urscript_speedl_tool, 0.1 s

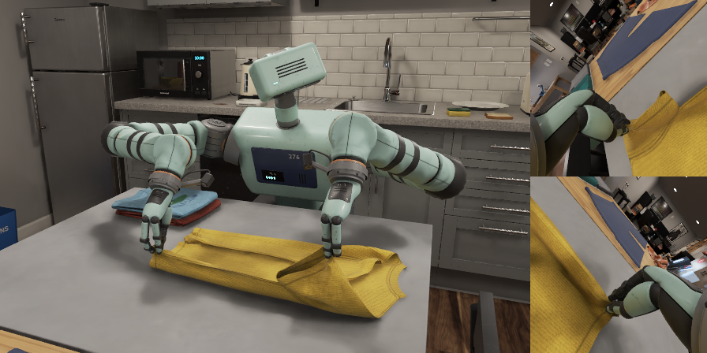R -213 388 818, -4 100 -8, -29 -9 -95, 0, tips 12 30 105, 18 43 106, 2 42 106. L 108 326 671, 0 100 -1, 29 0 96, 0, tips 11 -35 103, 18 -41 105, 4 -35 103. Base. Camera 1242, 0 28 96, 100 0 0

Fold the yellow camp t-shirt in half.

speedl(in_tool([0.002, -0.021, -0.015, -0.08, 0.00, 0.02]), a=5) # right
rq_move(255) # right
set_thumb([0.000, 0.000, 0.000]) # right
set_index([0.000, 0.000, 0.000]) # right
set_middle([0.000, 0.000, 0.000]) # right
speedl(in_tool([0.004, 0.055, -0.045, 0.04, -0.01, 0.14]), a=5) # left
rq_move(255) # left
set_thumb([0.000, 0.000, 0.000]) # left
set_index([0.000, 0.000, 0.000]) # left
set_middle([0.000, 0.000, 0.000]) # left
set_base([0.000, 0.000, 0.00])
